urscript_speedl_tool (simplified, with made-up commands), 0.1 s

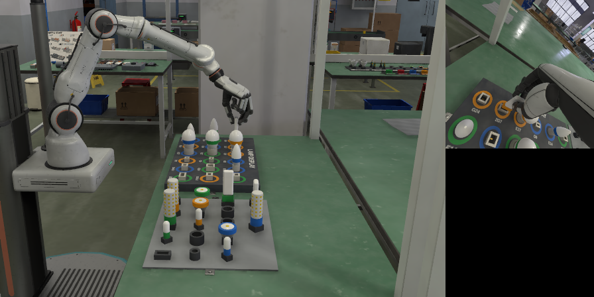R 63 517 1895, 1 100 1, 100 -1 -7, 9, tips 21 51 177, 34 81 179, 8 83 178, -14 61 79, -31 59 72. Base. Camera 662, 0 32 95, 100 -1 0

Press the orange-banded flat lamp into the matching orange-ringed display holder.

speedl(in_tool([0.004, -0.001, 0.025, 0.00, 0.00, 0.00]), a=5)
rq_move(255)
set_thumb([0.000, 0.000, 0.000])
set_index([0.000, 0.000, 0.000])
set_middle([0.000, 0.000, 0.000])
set_ring([0.000, 0.000, 0.000])
set_little([0.000, 0.000, 0.000])
set_base([0.000, 0.000, 0.00])
